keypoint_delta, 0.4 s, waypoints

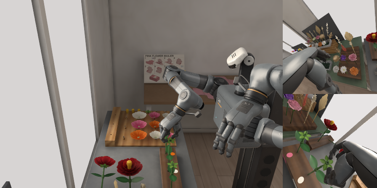R 128 675 927, 0 100 0, -90 0 -43, 12, tips 17 27 107, 26 67 109, 6 44 68, -13 41 61. L 274 438 599, 0 100 0, 80 1 60, 96, tips 17 13 122, 29 -106 123, 6 -107 125, -18 -107 121. Base. Camera 910, 0 42 91, 100 1 0

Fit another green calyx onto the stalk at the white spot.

R497505500495500499503500503t501503499i500498499m500500499r500500500 L500500500 B500500500
